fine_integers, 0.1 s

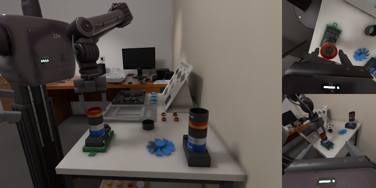R 372 -292 1055, 28 89 -35, 90 -37 -22, 110. L 382 -42 955, 0 0 -100, 78 62 0, 66. Base. Camera 807 -462 1166, -45 85 -27, 89 45 -4
37210,-29151,105544,-18169,-10344,-10532,11000,38226,-4154,95546,13671,28280,22,6561,0,0,0

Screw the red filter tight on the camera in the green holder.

37194,-29169,105521,-18175,-10355,-10540,11000,38185,-4186,95550,8909,30134,24,5161,-1,-10,1
